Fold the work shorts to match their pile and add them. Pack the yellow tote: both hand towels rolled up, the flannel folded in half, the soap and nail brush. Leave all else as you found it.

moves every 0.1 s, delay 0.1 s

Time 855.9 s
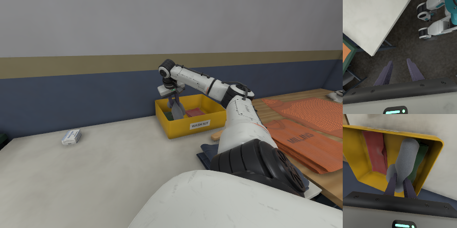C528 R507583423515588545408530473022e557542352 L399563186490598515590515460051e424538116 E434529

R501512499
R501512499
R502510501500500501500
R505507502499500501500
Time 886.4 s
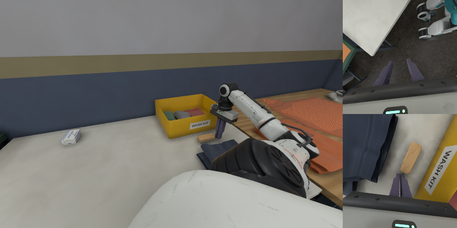C528 R564612387500600500450500587004e590568320 L399563186490598515590515459051e423538116 E434529

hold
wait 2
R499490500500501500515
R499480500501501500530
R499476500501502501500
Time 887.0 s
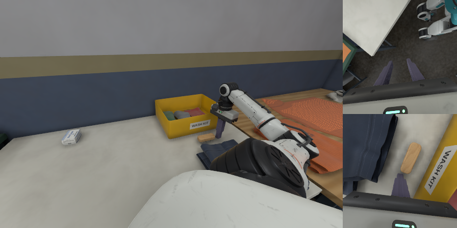C528 R564611387500600500451500587000e590568321 L399563186490598515590515459051e423538116 E434529

R496478499501503501540
R482482496503507501540
R467487494504511501523e497500504
R463495492502511501500
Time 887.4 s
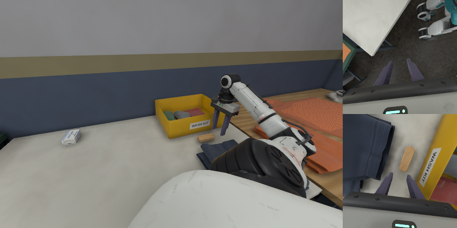C528 R561601386499600504456496590059e589567323 L399563186490598515590515460051e423538116 E434529

R467501492500510501500
R480502495500506501500
R493501499
R499500500
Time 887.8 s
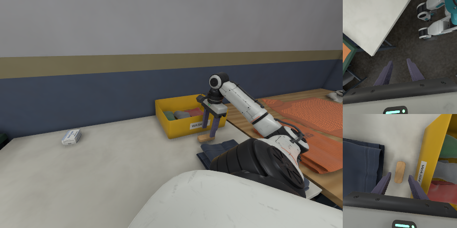C528 R548600384499600506469494595063e587567325 L399563186490598515590515459051e424538116 E434529

hold
R500502500499500500497
R500513500497500500500
R499525500496500499500
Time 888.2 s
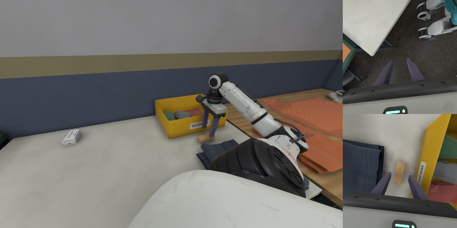C528 R547600384498600506469494595063e587567325 L399563187490598515590515459051e423538116 E434529

R499530500497500499500
R500528500498500499497
R500517500
R499505500500500500497
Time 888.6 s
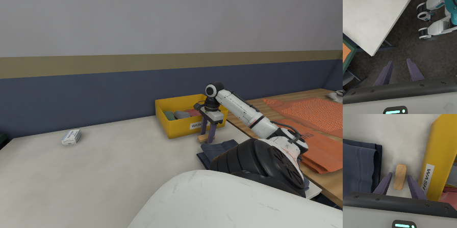C528 R547612384500600500469500595057e587569324 L399563186490598515590515460051e423538116 E434529

R500500500
R500500500500500500497
hold
R500500500500500500497
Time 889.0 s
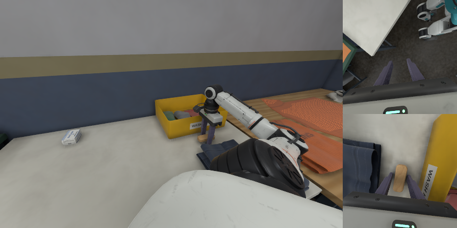C528 R547614384500600500469500595051e587569324 L399563186490598515590515460051e423538116 E434529

hold
R500500500500500500497
hold
R500500500500500500497
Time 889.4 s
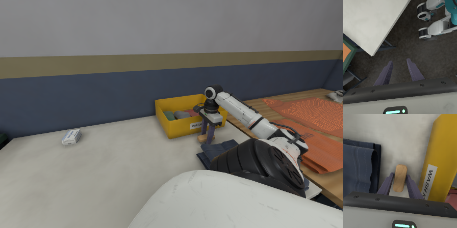C528 R547614384500600500469500595045e587569324 L399563186490598515590515460051e423538116 E434529

hold
R500500500500500500497
hold
R500500500500500500496
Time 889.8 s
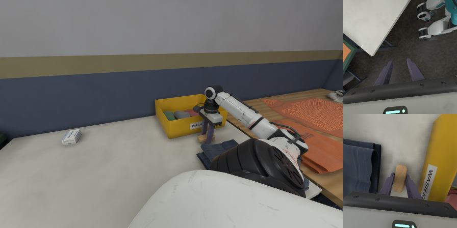C528 R547614384500600500469500595039e587569324 L399563186490598515590515460051e423538116 E434529

hold
R500500500500500500497
hold
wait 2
R501484501501500501500
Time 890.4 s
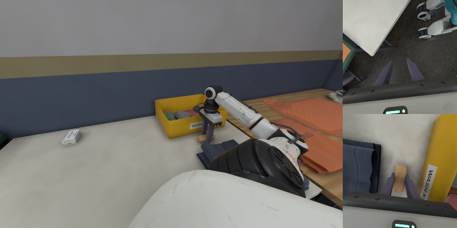C528 R547614384500600500470500595036e587569324 L399563187490598515590515459051e423538116 E434529

R501467501503500501500
R502460503507500502500e502494501
R504460505510500503500e504496497
R505461506510500503500e505493497
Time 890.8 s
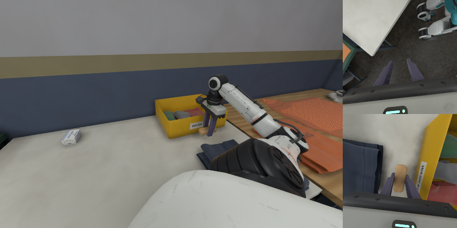C528 R548600385497600508470492595036e587568325 L399563186491598515590515460051e424538116 E434529

R505462507510500503500e505490498
R504467510509500503500e503492500
R504472513508500502500e500494503
R504475515508500502500
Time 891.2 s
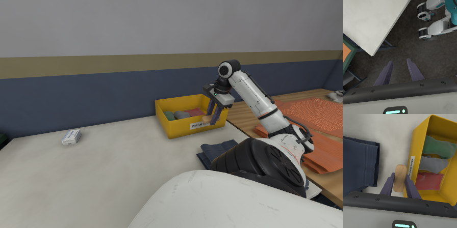C528 R550585388493597522470477593036e589565324 L399563187490598515590515460051e423538116 E434529

R505478517507500502500
R505486523502500501500
R505495529498499499500
R506499532497499498500e485487521
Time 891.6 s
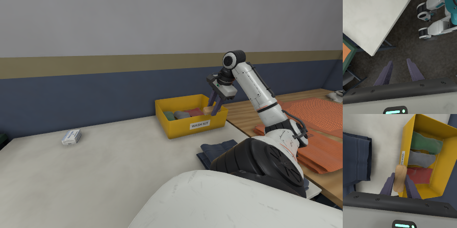C528 R552577397491596528470471591036e587562328 L399563186490598515590515460051e423538116 E434529

R507500532496500498500e481490522
R506500531496500498500e477490524
R506501531497499498500e478487522
R505507527496499497500e480487518
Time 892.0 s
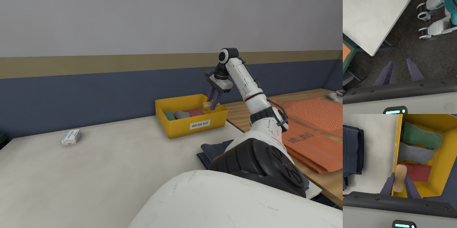C528 R555577411492597521469477592036e579556338 L399563186490598515590515460051e424538116 E434529

R505513522494499497500e480489515
R504517520493500497500e478487516
R504518518494500497500e479486515
R503521511495500497500e486492509
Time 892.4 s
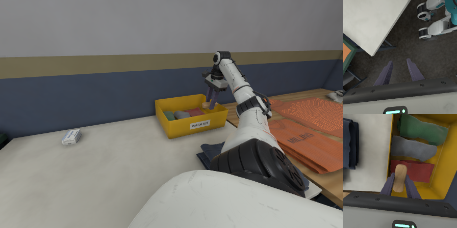C528 R557583420495599511467488594036e570550346 L399563186490598515590515460051e424538116 E434529

R502524504495500497500e491499504
R501526501496500498500e496501503
R500523501496500499500
R501514500
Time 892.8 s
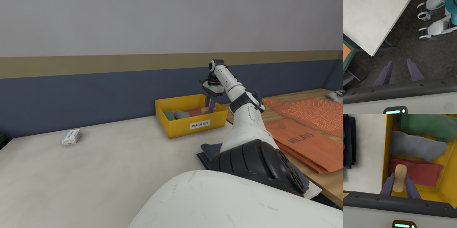C528 R557593422499600503467496594036e565548348 L399563187490598515590515459051e424538116 E434529

hold
hold
hold
R500520500499500499500
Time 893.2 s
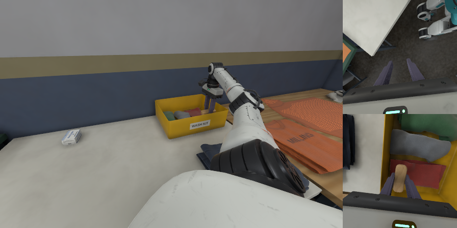C528 R557595422499600502467498594036e564548349 L399563186490598515590515459051e424538116 E434529

R500537500498500499500
R501533500
R500518500
R500512500
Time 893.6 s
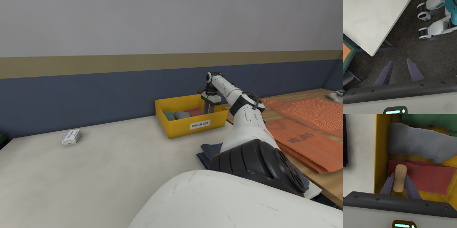C528 R557607422500600500467500594036e565550348 L399563186490598515590515459051e423538116 E434529

R500511500
R500507500
R500502500
hold
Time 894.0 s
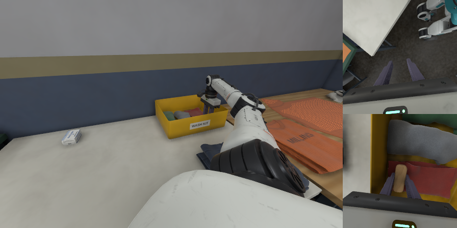C528 R557611422500600500467500594036e566551348 L399563187490598515590515460051e424538116 E434529

hold
R500501500499500500503
hold
R500501500500500500509
hold
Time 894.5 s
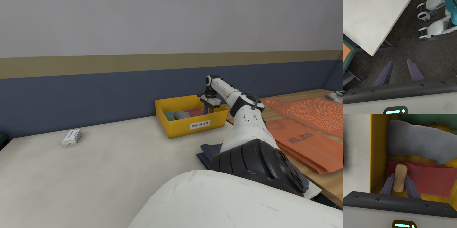C528 R557611422500600500467500594041e565550348 L399563187491598515590515460051e424538116 E434529

hold
hold
hold
R500500500
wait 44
R500500500500500500506
hold
hold
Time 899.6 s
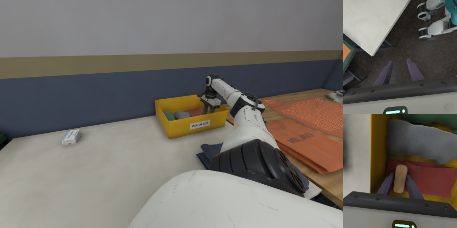C528 R557611422500600500467500594045e565551348 L399563186490598515590515460051e424538116 E434529

hold
hold
R500499500
R500494500
R500485500
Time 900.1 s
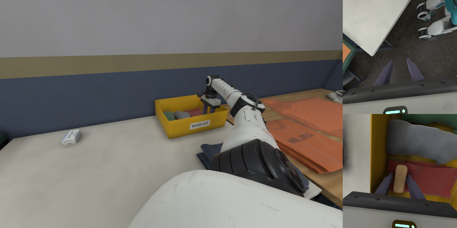C528 R558611422500600500467500594051e565551348 L399563186490598515590515460051e424538116 E434529

R500478500
R500476500
R500474500501500500500
R499470500503500500500
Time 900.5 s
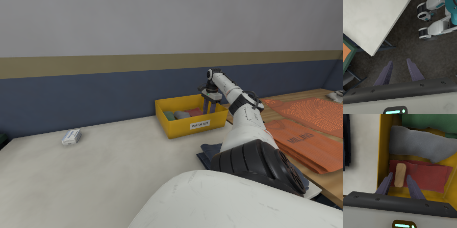C528 R557601422499600500467499594051e564549349 L399563186490598515590515460051e424538116 E434529

R499467500504500501500
R500467499505500501500
R499469499506500501500
R496474497507500502500
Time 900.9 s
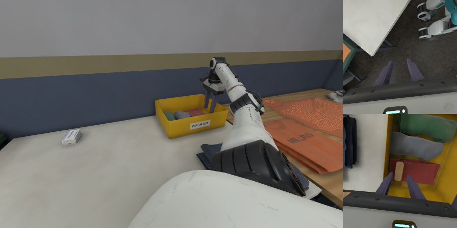C528 R557587422498600508467492594051e565549348 L399563186490598515590515460051e424538116 E434529

R495477496508500503500
R495478495508500503500
R496483496506500502500e508504495
R498492498e505499497
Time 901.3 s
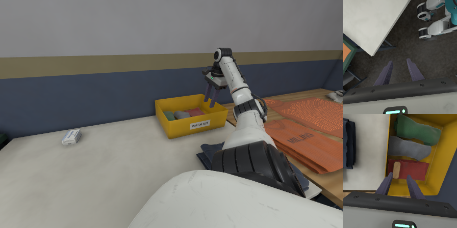C528 R555576421494598520467479592051e568553346 L399563187490598515590515459051e423538116 E434529

Re500499500
hold
hold
B500500503
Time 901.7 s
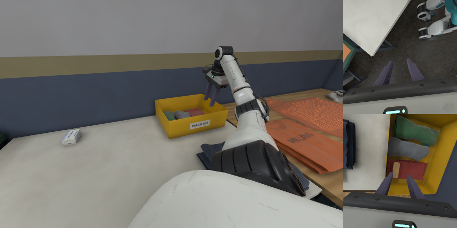C528 R555575420493598521467478592051e569553346 L399563186490598515590515459051e423538116 E434529

B500500512
B500500524
R499500500 L500500499 B500500537
R498500500 B500500548
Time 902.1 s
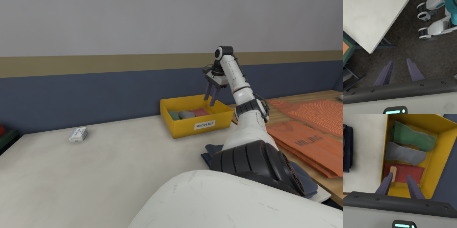C528 R555575420493598521467478592051e571553345 L399563186490598515590515459051e422538117 E434529

L500500499 B500500558
R499499500 B500500566
R499499500 B500500571
B500500574
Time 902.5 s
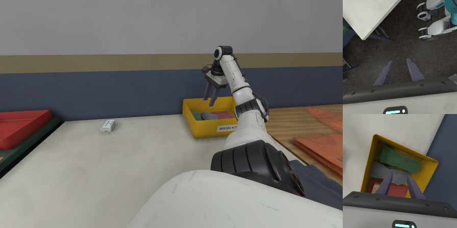C528 R554575420494598521467478592051e572553344 L399563186490598515590515460051e421538118 E434529

B500500575
B500500574
B500500570
B500500564
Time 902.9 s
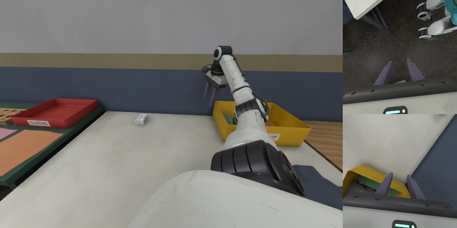C528 R554575420494598521467479592051e572552344 L399563186490598516590515460051e421538118 E434529

B500500557
B500500547
R501500500 B500500536
B500500523
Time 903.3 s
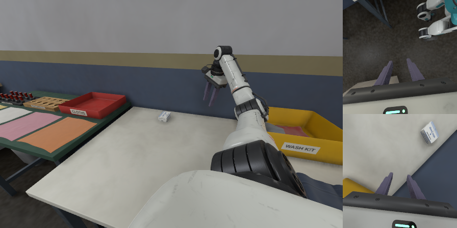C528 R554575420494598521467479592051e570552345 L399563186490598516590515460051e422538117 E434529

R502501500 B500500511
R502501500 L500500501
hold
hold
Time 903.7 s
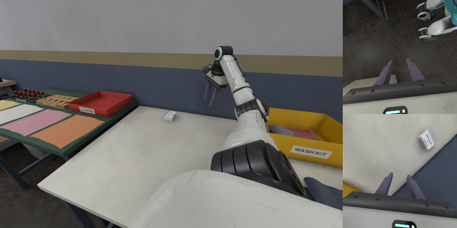C528 R555575420494598521467478592051e569553346 L399563186490598516590515459051e424538116 E434529

hold
R486504504501495496505
R471509507503490493511
R465511508503488491500
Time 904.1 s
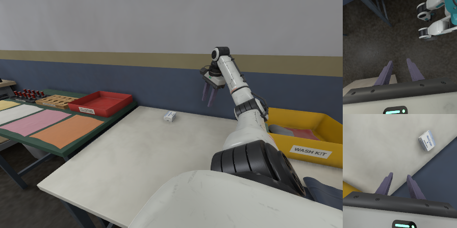C528 R551577422496598521462479590051e568552346 L399563186490598515590515460051e423538116 E434529

R465511508503487491516
R465510509503487492500
R466510509503488492505
R465510509504488492500
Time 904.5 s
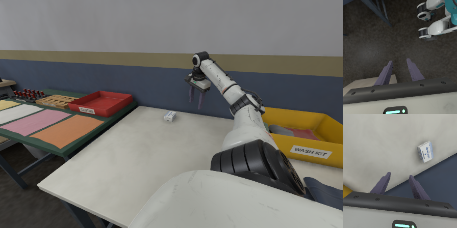C528 R536581425505596526443481580072e565549348 L399563186490598515590515459051e423538116 E434529

R465510509504487492506
R466510509503487492500
R465510509503488492505
R465510509503488492500
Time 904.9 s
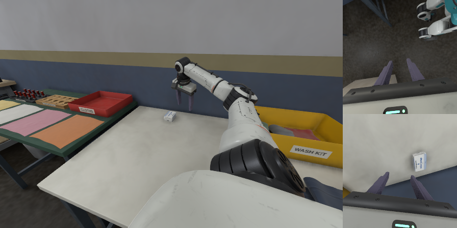C528 R521586430513594532427487567083e559544351 L399563186490598515590515459051e423538116 E434529

R465510509503487493500
R467515511502487494500e476481505
R469521514501487494500e472478504
R470522516501487494500e465479504
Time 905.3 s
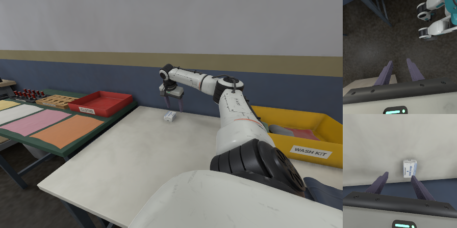C528 R506592434517591538415494552083e549536355 L399563186490598515590515460051e423538116 E434529

R472522515500487494500e462486503
R482513509500492497500e476493501
R493505503
hold
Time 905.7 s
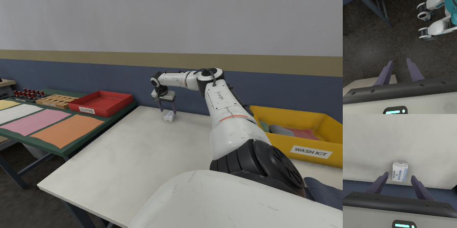C528 R497599439518590540408501539083e534529356 L399563186491598515590515460051e424538116 E434529

hold
R504513507500499500503e497501500
R508527513500499500496e489503501
R508532514e484505501
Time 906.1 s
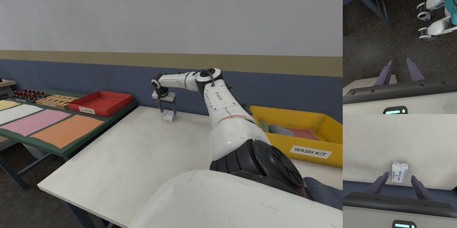C528 R498603441517590541408500539083e533530356 L399563186490598515590515460051e423538116 E434529

R506527513e483507501
R503515508e489504500
R501505503501500500496e497501500
Re501500500
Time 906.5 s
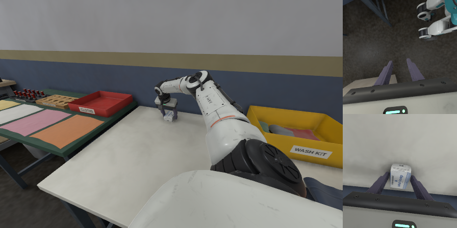C528 R500613445517590541408500539074e527532356 L399563186490598515590515459051e424538116 E434529

R500500500500500500496
hold
hold
hold
R500500500500500500496
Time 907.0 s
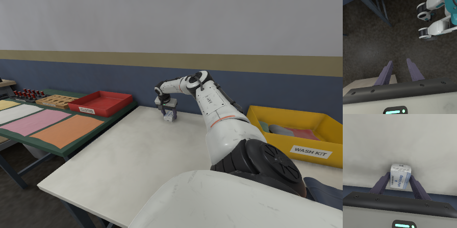C528 R500613446517590541408500539070e527532357 L399563186490598515590515460051e424538116 E434529

hold
hold
hold
R500500500500500500496
hold
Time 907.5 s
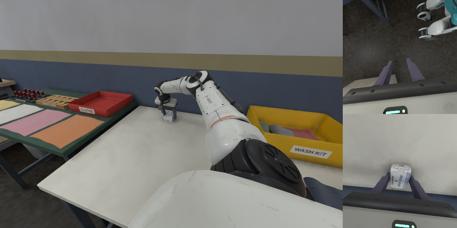C528 R500613446517590541408500539066e527532357 L399563186490598515590515460051e423538116 E434529

R500500500500500500497
hold
R500500500500500500496
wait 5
R500485496
R502470492500499500500
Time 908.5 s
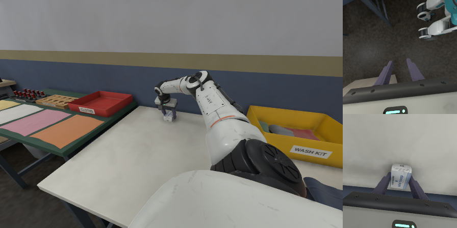C528 R500612445517590541408500539061e527532356 L399563186490598515590515459051e424538116 E434529

R508464487500497500500
R513466483500495500500
R515468481500495500500
R515468481499495500500
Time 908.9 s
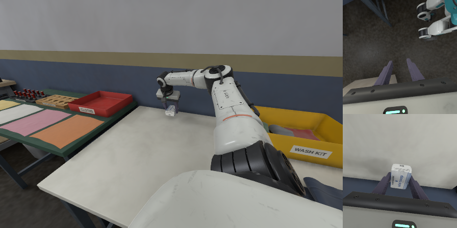C528 R503597439514589542406499533061e540527355 L399563186491598515590515459051e423538116 E434529

R515468481499495499500
R516470481500494499500
R519476482500493499500
R524483483499493499500e507561496
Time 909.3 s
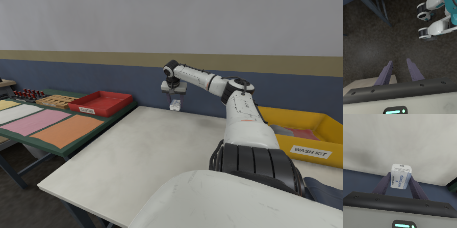C528 R510584431510589544403499524061e556537352 L399563186491598515590515459051e423538116 E434529

R528486484499494499500e502549494
R530486483500494499500e504536492
R529486483500493499500
R528487485499493498500
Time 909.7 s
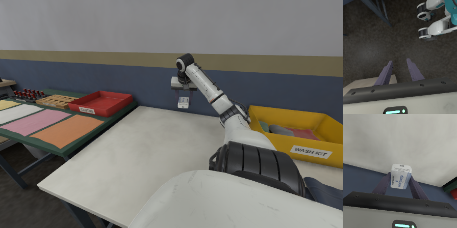C528 R521577424505589545401498514061e558560350 L399563186491598515590515460051e424538116 E434529

R518493491
hold
R501500499
hold
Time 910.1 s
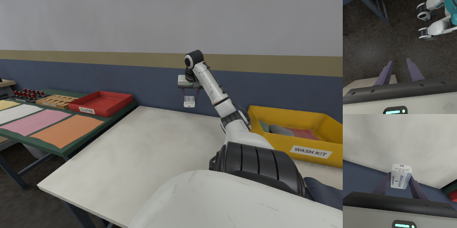C528 R527574421504590544400500509061e559565348 L399563186491598515590515460051e424538116 E434529

B500500499
B500500493
B500500482
B500500469
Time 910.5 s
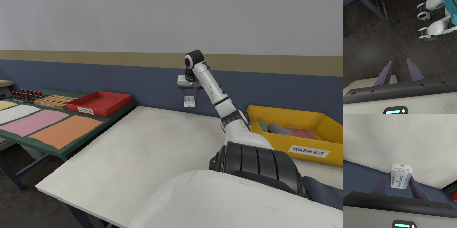C528 R527574421505590544400500509061e558565348 L399563186490598515590515460051e424538115 E434529

R502500500 L500500501 B500500457
B500500446
R501500500 L500500501 B500500438
R501499500 B500500431
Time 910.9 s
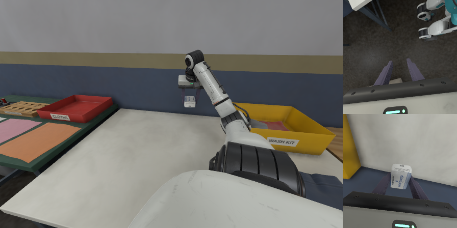C528 R527574421504590544400500509061e556565349 L399563187491598515590515459051e426538114 E434529

R501499500 B500500427
L500500500 B500500425
B500500425
R500500500 B500500427
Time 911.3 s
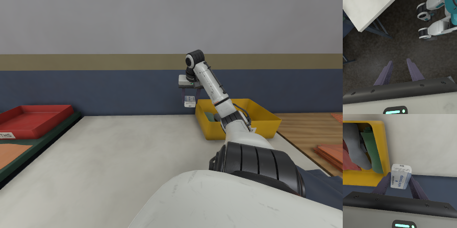C528 R528574421504590544400500509061e555565349 L399563187491598515590515459051e426538114 E434529

B500500432
B500500439
B500500448
B500500458
